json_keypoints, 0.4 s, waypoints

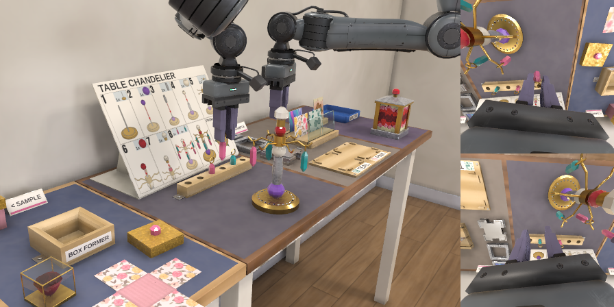R 364 -91 200, -1 0 -100, -20 98 0, 31. L 382 105 182, 1 0 -100, 27 96 0, 17. Base. Camera -203 854 483, 57 -75 -34, -79 -61 3
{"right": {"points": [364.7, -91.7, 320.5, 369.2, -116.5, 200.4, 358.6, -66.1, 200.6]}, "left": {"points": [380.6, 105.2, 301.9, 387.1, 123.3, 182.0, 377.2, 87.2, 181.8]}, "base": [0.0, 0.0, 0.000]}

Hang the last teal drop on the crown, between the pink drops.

{"right": {"points": [473.5, -77.6, 249.6, 473.8, -103.3, 129.6, 472.9, -51.8, 129.6]}, "left": {"points": [242.8, 103.4, 308.0, 250.4, 115.9, 188.0, 236.0, 89.9, 188.0]}, "base": [0.0, -0.1, 0.000]}
